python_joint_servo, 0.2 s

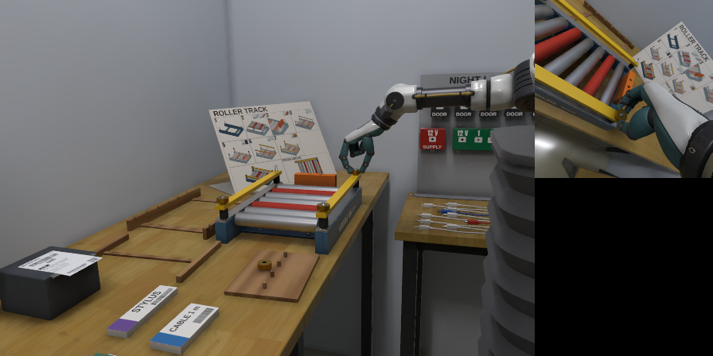R joints -1 59 87 59 -48 -1, 451 -556 107, 4 0 -100, 100 -4 4, 16, tips 9 33 123, 26 62 125, 5 64 125, -9 41 58, -22 41 52. Torso joints 409. Base. Camera 209 702 380, 37 -90 -22, -93 -37 -4
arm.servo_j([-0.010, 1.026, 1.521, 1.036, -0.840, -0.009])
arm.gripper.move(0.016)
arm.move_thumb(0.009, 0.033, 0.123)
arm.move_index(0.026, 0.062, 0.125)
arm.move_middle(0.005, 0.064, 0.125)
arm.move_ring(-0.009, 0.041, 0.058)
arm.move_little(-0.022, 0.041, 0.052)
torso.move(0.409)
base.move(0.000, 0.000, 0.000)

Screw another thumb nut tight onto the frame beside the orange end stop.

arm.servo_j([-0.031, 0.946, 1.598, 0.638, -0.922, 0.490])
arm.gripper.move(0.000)
arm.move_thumb(0.021, 0.062, 0.110)
arm.move_index(0.021, 0.045, 0.118)
arm.move_middle(0.005, 0.046, 0.116)
arm.move_ring(-0.010, 0.042, 0.057)
arm.move_little(-0.021, 0.041, 0.052)
